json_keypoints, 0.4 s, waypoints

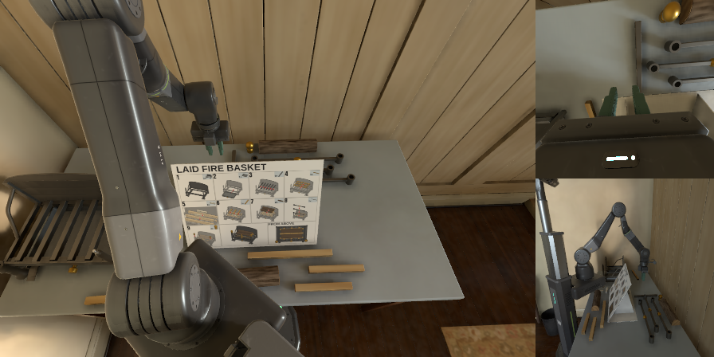R 357 -377 150, 0 1 -100, -77 -64 -1, 26. Base. Camera -125 -58 809, 34 -43 -83, -78 -62 0
{"arm": {"points": [356.6, -378.4, 269.7, 374.1, -362.6, 149.8, 339.1, -392.0, 149.5]}, "base": [0.0, 0.0, 0.000]}

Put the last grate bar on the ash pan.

{"arm": {"points": [342.8, -430.1, 208.8, 360.2, -415.1, 88.8, 325.3, -444.5, 88.8]}, "base": [-0.1, 0.1, 0.000]}
